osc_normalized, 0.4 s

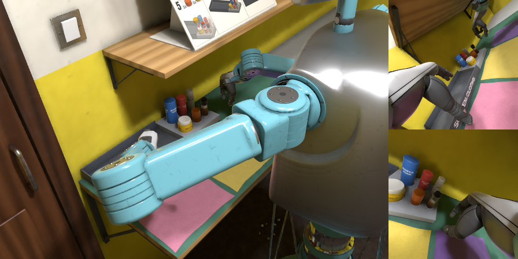R 489 -145 99, 9 7 -99, 91 -42 6, 14, tips 14 26 124, 16 67 125, 6 44 74. L 459 244 117, 27 -26 -93, -68 63 -37, 96, tips 15 12 123, 21 -106 124, 4 -106 125. Base. Camera -217 738 813, 57 -57 -60, -75 -66 -9

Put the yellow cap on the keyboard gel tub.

[0.056, -0.473, -0.036, 0.071, -0.044, -0.159, 0.46, -0.001, -0.039, -0.001, -0.008, 0.041, -0.001, 0.000, 0.000, 0.000, 0.000, 0.000, 0.000, 0.000, 0.000, 0.000, -1.00, 0.000, 0.000, 0.000, 0.000, 0.000, 0.000, 0.000, 0.000, 0.000, 0.000, 0.000, 0.000]
